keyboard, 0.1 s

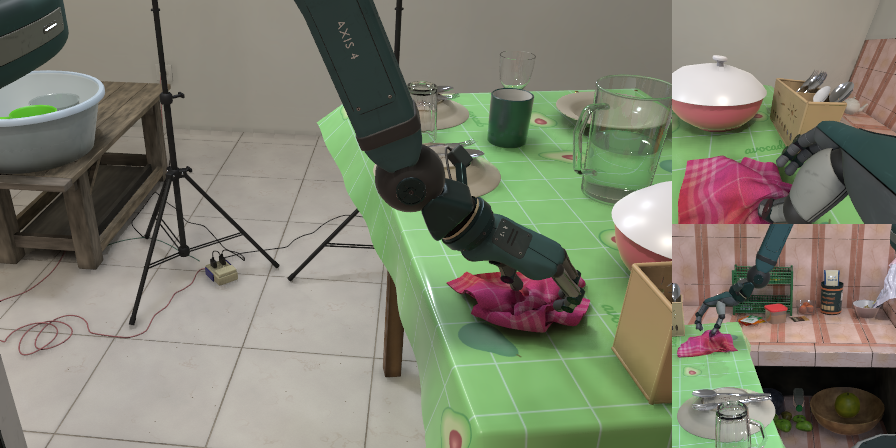R 252 483 711, 34 86 38, 81 -7 -58, 43, tips 15 18 124, 21 76 125, 4 75 125. Camera 1331, 0 48 88, 100 -1 0

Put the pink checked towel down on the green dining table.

> a4 r16 z41 thumb 0 -12 0 index 0 11 0 middle 0 12 0
